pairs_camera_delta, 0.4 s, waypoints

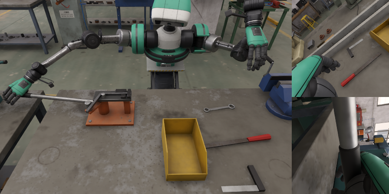R -720 22 1010, -70 62 34, -2 46 -89, 21, tips 15 29 124, 21 65 125, 4 65 125, -12 65 122, -27 68 109. L 421 -155 789, 0 78 63, -2 -63 78, 96, tips 15 12 123, 21 -106 124, 4 -106 125, -13 -107 122, -28 -104 102. Camera 707, 0 -77 -64

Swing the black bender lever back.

R: position x=+7 y=+8 z=-9 rotation rx=+1.7 ry=+1.8 rz=+1.4 grip=-15 thumb thumb_x=+2 thumb_y=+7 thumb_z=-1 index index_x=+0 index_y=-1 index_z=+0 middle middle_x=+0 middle_y=+0 middle_z=+0 ring ring_x=+0 ring_y=+0 ring_z=+0 little little_x=+0 little_y=-1 little_z=+0 | L: position x=+0 y=+0 z=+0
